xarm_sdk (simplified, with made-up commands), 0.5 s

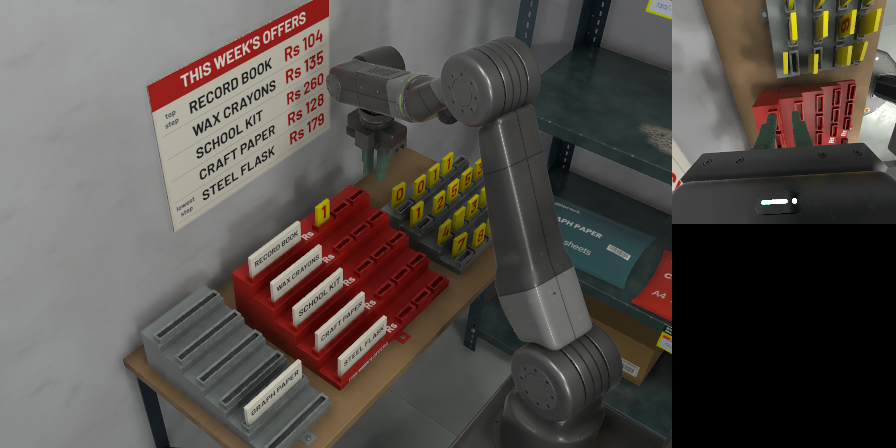R 577 -217 191, 0 1 -100, -100 5 0, 22. Base. Camera -133 760 1129, 48 -58 -67, -77 -64 0
arm.set_servo_cartesian([576.9, -216.7, 190.9, 180.0, 0.6, -92.9])
arm.set_gripper_position(168)
base.move(0.0, 0.0, 0.0)

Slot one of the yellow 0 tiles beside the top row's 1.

arm.set_servo_cartesian([564.7, -286.4, 139.4, 179.8, 0.2, -94.7])
base.move(-0.1, 0.2, 0.0)
